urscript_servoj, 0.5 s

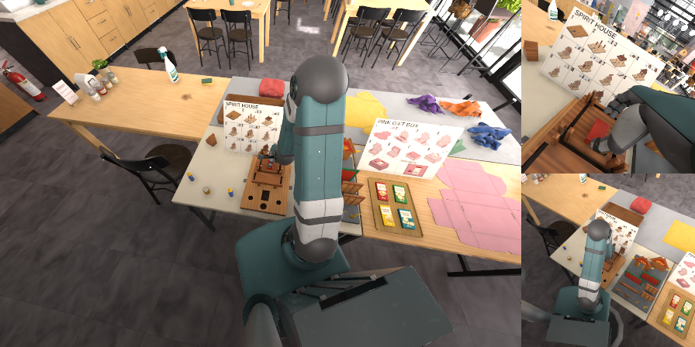R joints 10 32 137 -28 21, 502 -52 139, 11 20 -97, 89 -45 1, 53, tips 15 13 124, 21 81 126, 4 81 125. Torso joints 726. Base. Head -17 58. Camera 6 153 864, 51 -15 -85, -29 -96 0
servoj([0.1766, 0.5580, 2.3905, -0.4957, 0.3702])
rq_move(115)
set_thumb([0.015, 0.013, 0.124])
set_index([0.021, 0.081, 0.126])
set_middle([0.004, 0.081, 0.125])
set_torso([0.726])
set_base([0.000, 0.000, 0.0000])
set_head([-0.2960, 1.0122])

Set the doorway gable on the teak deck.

rq_move(133)
set_thumb([0.071, 0.077, 0.093])
set_index([0.026, 0.135, 0.105])
set_middle([0.004, 0.135, 0.116])
set_base([0.000, 0.000, 0.0002])
